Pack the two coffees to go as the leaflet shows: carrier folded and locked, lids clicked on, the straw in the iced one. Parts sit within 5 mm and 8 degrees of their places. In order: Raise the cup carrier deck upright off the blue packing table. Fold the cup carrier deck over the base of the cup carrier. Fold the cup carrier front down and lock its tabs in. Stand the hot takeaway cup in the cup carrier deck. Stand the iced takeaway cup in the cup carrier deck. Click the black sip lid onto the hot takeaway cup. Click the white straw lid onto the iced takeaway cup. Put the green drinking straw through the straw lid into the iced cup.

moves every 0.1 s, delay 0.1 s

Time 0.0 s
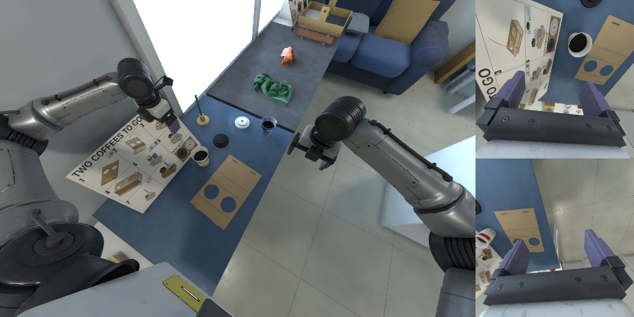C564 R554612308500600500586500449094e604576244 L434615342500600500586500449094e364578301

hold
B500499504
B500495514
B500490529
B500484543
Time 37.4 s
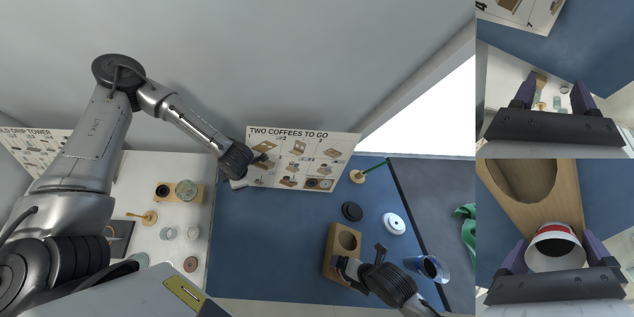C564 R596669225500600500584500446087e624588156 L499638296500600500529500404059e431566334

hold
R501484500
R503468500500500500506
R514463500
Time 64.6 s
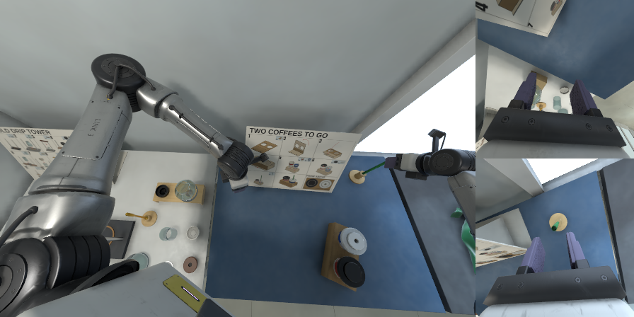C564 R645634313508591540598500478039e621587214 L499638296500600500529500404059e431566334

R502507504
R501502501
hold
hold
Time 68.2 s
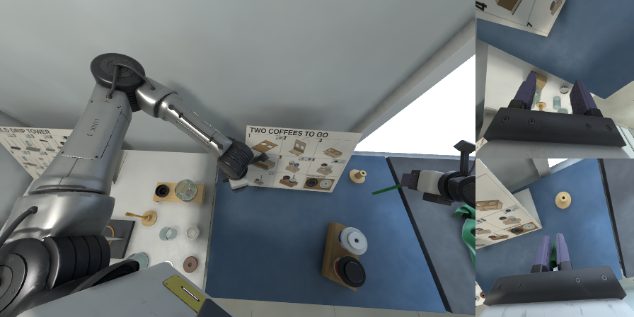C564 R627616287510591541598499478009e628579189 L499638296500600500529500404059e431566334

R466501443
R467501443
R468501444
R470502449
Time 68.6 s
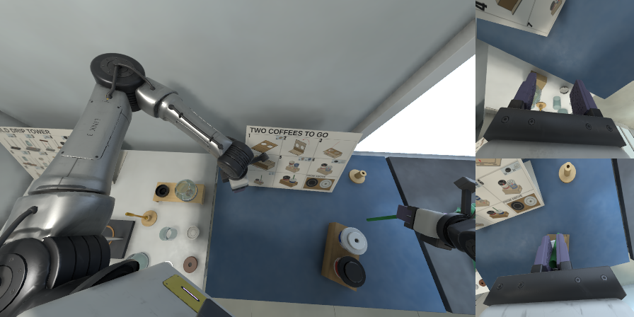C564 R612615261510591541598499478009e627575163 L499638296500600500529500404059e431566334

R477507462
R486510478
R494509491
R498504497
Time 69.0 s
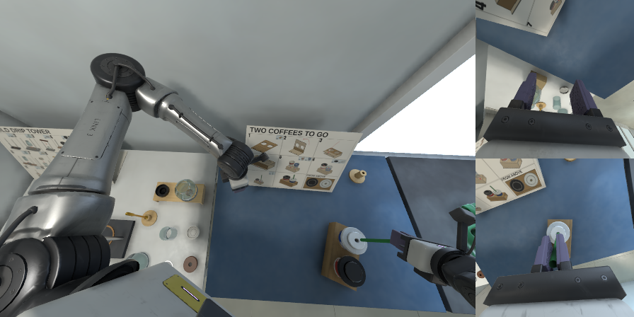C564 R606618250510591541598500478009e625573153 L499638296500600500529500404059e431566334

hold
R500501499
hold
hold
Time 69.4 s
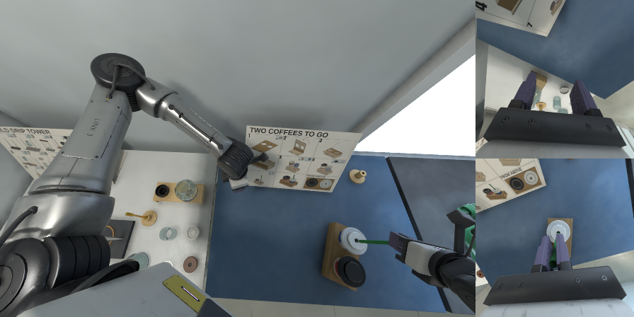C564 R606619250509591541598500478009e625573153 L499638296500600500529500404059e431566334

R500506501
R499512501
R499516500
R499516500
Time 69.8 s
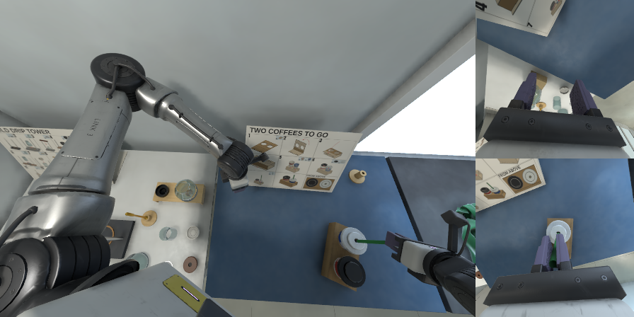C564 R606622250509591541598500478009e625574153 L499638296500600500529500404059e431566334

R500523500
R500531500e500506504
R500537499e500507504
R500539499e500510505
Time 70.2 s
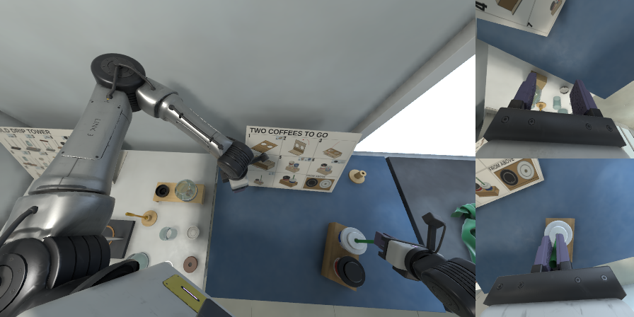C564 R605633250509591541598500478009e625577154 L499638296500600500529500404059e431567334

R500537500e500513506
R500530500e500511505
R500520500e500506504
R500513500500500500520
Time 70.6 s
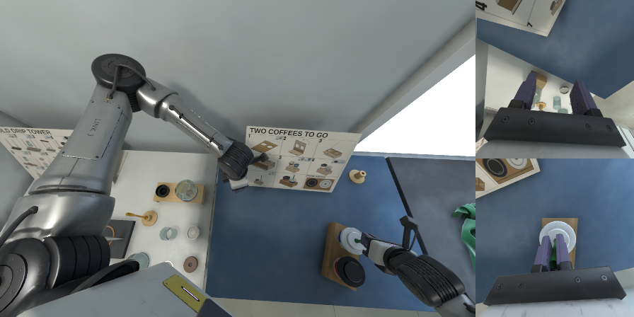C564 R606647250509591541598500478009e625581156 L499638296500600500529500404059e431566334

R500506500
hold
hold
hold
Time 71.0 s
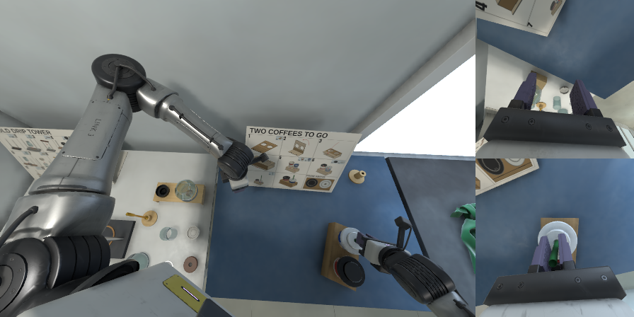C564 R605649250509591541598500478020e625583157 L499638296500600500529500404059e431566334

hold
hold
hold
hold
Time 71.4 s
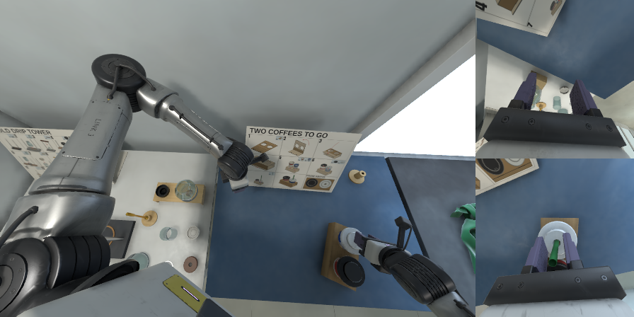C564 R605649250509591541598500478029e625582157 L499638296500600500529500404059e431566334

hold
hold
hold
hold
